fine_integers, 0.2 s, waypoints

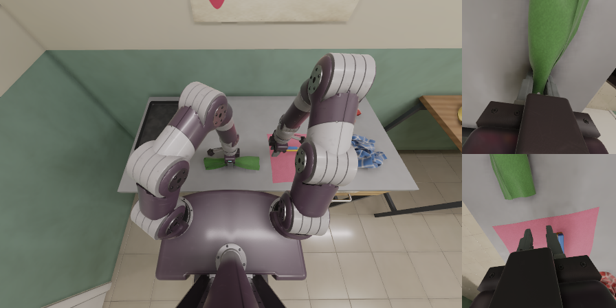R 378 -217 883, 1 0 -100, 100 -1 1, 30. L 352 4 823, 1 -1 -100, -100 0 -1, 26. Base. Head 0 62. Camera 7 -1 1559, 47 0 -88, 0 -100 0
37799,-21694,88327,22248,22078,175,2974,35159,383,82268,22242,-22143,177,2606,0,0,0,9,10834

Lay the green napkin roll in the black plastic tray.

37786,-21686,88341,22247,22078,176,2973,35447,819,84291,22151,-22336,114,2140,6,10,1,12,10832
